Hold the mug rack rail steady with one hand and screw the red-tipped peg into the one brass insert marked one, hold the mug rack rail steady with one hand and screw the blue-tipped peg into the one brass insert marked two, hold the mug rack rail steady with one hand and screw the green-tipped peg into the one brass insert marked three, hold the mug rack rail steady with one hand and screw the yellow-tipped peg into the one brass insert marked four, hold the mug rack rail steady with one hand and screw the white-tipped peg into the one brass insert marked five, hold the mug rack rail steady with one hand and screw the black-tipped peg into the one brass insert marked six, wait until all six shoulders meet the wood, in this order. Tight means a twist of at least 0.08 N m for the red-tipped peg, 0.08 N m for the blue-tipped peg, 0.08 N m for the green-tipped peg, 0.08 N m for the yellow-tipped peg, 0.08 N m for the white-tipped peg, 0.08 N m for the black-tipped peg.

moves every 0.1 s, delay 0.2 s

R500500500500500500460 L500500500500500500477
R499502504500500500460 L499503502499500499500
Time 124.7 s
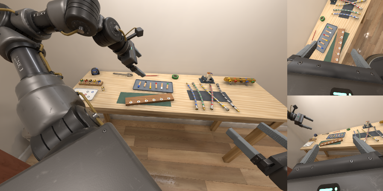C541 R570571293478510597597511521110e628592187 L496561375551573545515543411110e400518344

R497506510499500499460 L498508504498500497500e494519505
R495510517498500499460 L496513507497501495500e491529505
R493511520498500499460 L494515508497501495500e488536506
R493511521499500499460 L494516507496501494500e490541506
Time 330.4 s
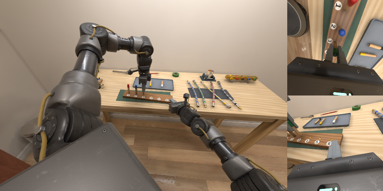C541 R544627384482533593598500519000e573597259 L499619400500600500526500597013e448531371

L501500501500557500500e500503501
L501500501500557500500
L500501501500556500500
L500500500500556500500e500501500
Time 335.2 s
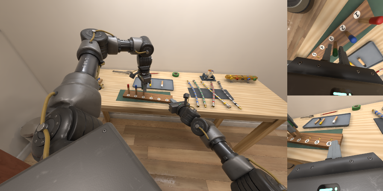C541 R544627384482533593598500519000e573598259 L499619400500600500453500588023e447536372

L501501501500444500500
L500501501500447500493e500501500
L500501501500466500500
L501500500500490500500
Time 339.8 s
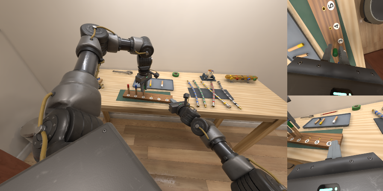C541 R544627384482533593598500519000e573597259 L499619400500600500441500419023e448533372

L500501500500444500500
L501501500500444500500
L500501501500444500500
L500501501500444500500e499501500
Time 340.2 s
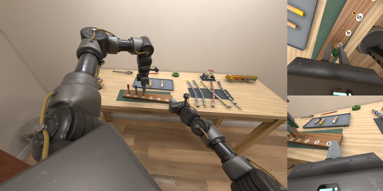C541 R544627384482533593598500519000e573597259 L499619400500600500520500402023e447535372

L500501501500443500500e501495499
L501500500500444500500
L501500500500444500500
L500501501500444500500e501499500
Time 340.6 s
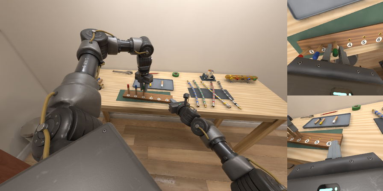C541 R544627384482533593598500519000e573597259 L498619400500600500586500449023e447536372

L500501501500444500500
L501500501500444500500e501499500
L501501501500444500500
L501501501500444500500e500496499
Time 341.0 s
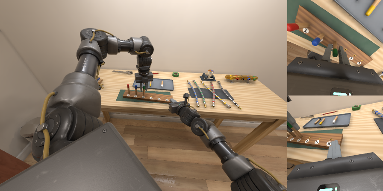C541 R544627384482533593598500519000e573597259 L499619400500600500596500529023e447536372

L500501500500444500500
L500500500500443500500
L500501501499443500500e501499500
L500501501499444500500
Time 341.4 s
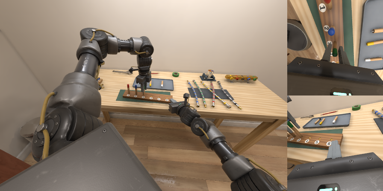C541 R544627384482533593598500519000e573597259 L499619400500600500553500585023e447536372

L501500501500444500500e500499500
L500501501500444500500
L501501501500444500500e500497499
L500502500500444500500
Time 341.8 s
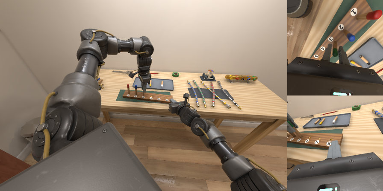C541 R544627384482533593598500519000e573597259 L499619400500600500463500593023e447536372

L501500500500443500500
L500501501500447500493e500503501
L500501501500466500500
L500501500499491500500
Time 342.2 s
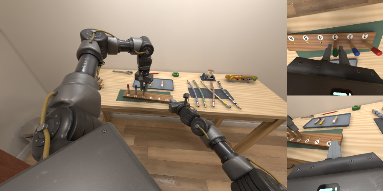C541 R544627384482533593598500519000e573597259 L499619400500600500410500544023e447537373

L500501500499519500494
L500500501500541500500
L501500501500551500495e501495499
L501500501500553500500
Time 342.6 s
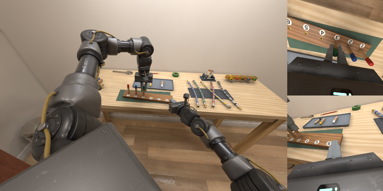C541 R544627384482533593598500519000e573598259 L499619400500600500402500518013e447537373

L501500501500552500495
L501500501500553500500e501492498
L501500501500553500500
L501500501500552500500
